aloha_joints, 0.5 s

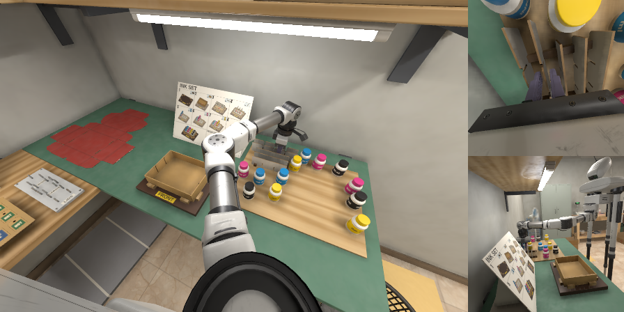R joints -29 86 90 68 94 89 60, 871 -56 49, 0 0 -100, -99 17 1, 17. Torso joints 630. Base. Head 14 46. Camera 248 19 623, 68 17 -72, 24 -97 0
[-0.506, 1.502, 1.576, 1.192, 1.634, 1.547, 1.053, 0.15, 0.630, 0.000, 0.000, 0.000, 0.240, 0.799]

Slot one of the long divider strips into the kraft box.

[-0.506, 1.502, 1.576, 1.191, 1.633, 1.547, 1.054, 0.00, 0.630, 0.000, 0.000, 0.000, 0.240, 0.799]
